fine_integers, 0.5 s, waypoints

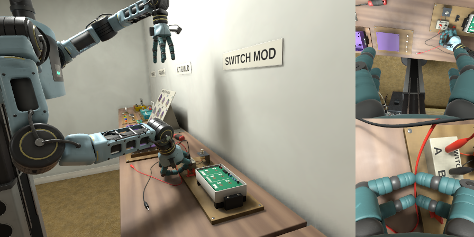R 477 -185 15, 37 40 -84, 92 -28 27, 0, tips 19 -6 110, 19 8 110, -19 8 109, -19 -7 109. L 519 -5 436, 0 0 -100, 0 -100 0, 112, tips 19 66 131, 19 -66 131, -19 -66 131, -19 66 131. Base. Camera 235 -852 361, 35 91 -21, 92 -37 -7
47676,-18483,1498,-22840,-18329,-8606,0,1857,-597,11020,1857,775,10999,-1857,819,10871,-1857,-671,10929,51900,-453,43613,-31400,-2,32,11170,1857,6610,13104,1857,-6608,13104,-1857,-6608,13104,-1857,6614,13101,0,0,0

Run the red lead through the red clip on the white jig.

47532,-18877,3284,-22829,-18296,-8597,0,1857,-173,10960,1857,450,10959,-1857,126,10867,-1857,-77,10941,51923,-476,43606,-31402,-2,35,11170,1857,6610,13104,1857,-6608,13104,-1857,-6608,13104,-1857,6614,13101,1,-1,0
